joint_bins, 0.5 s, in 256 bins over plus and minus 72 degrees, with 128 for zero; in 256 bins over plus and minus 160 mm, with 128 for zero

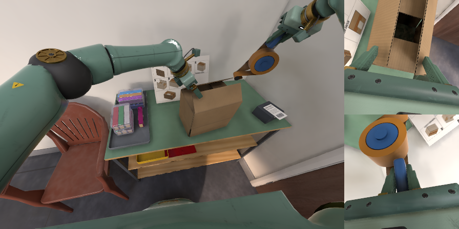R joints 84 56 -41 70 95 -101 -121, 626 -502 457, 65 -1 -76, 32 91 26, 22. L joints 102 -6 -106 54 135 -56 -12, 556 -167 294, 12 -56 -82, -98 -20 0, 100. Torso joints 378. Base. Head -7 50. Camera 130 -10 630, 64 -8 -77, -12 -99 0

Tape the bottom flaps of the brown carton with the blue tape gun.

114 130 132 135 130 136 71 0 119 127 127 125 122 133 125 154 128 128 128 128 128 128
